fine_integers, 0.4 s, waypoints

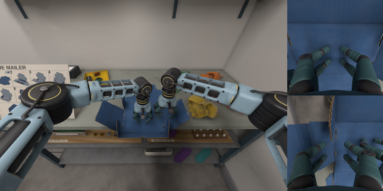R 507 -110 882, 0 0 -100, -2 100 0, 44, tips 19 -30 131, 19 30 131, -19 30 131, -19 -29 131. L 512 5 838, 0 0 -100, -1 100 0, 24, tips 19 20 131, 19 -21 131, -19 -18 131, -19 20 131. Base. Camera 136 -1 1329, 76 0 -65, 0 -100 0
50720,-11043,88168,293,-31412,29,4353,1859,-2978,13078,1857,2995,13106,-1857,2968,13086,-1857,-2950,13063,51171,472,83777,-202,31409,-32,2424,1854,1985,13113,1857,-2059,13119,-1857,-1814,13112,-1857,2018,13100,0,0,0

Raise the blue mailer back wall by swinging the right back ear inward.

56886,-11096,87889,293,-31396,29,4431,1859,-3032,13064,1857,3047,13097,-1857,2941,13074,-1857,-2986,13050,51163,540,82823,-194,31410,16,2434,1786,2039,13123,1857,-2097,13123,-1857,-1913,13098,-1857,1927,13102,7,-13,-3
